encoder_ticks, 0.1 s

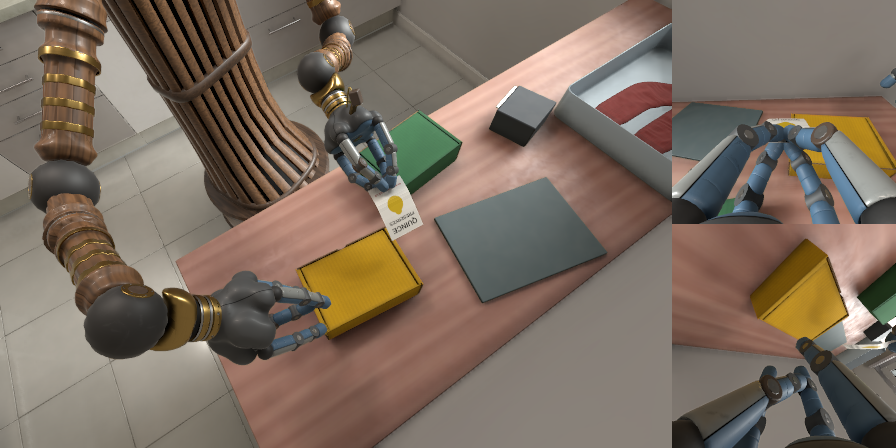R joints 67 59 -57 80 82 -89 -62, 761 -519 970, 37 50 -79, 33 72 61, 0, tips 0 26 161, 32 5 190, -1 35 190, -32 3 190. L joints 5 27 -57 107 -16 -60 173, 740 -217 977, 86 -40 -31, -10 -73 67, 2, tips 0 10 178, 10 -1 179, 0 -11 179, -11 -1 178. Torso joints 303. Base. Camera 925 -576 1575, -32 34 -89, 82 57 -8
2815,2715,1402,2961,2979,1034,1347,0,0,26,161,32,5,190,-1,35,190,-32,3,190,2106,2357,1396,3270,1866,1362,4014,2,0,10,178,10,-1,179,0,-11,179,-11,-1,178,303,0,0,2048

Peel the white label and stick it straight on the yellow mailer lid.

2815,2714,1402,2961,2979,1034,1347,0,0,26,161,32,6,190,-1,32,189,-32,3,190,1991,2366,1483,3209,1848,1388,4008,0,0,2,174,-5,-3,170,-2,2,171,2,0,170,304,0,0,2048
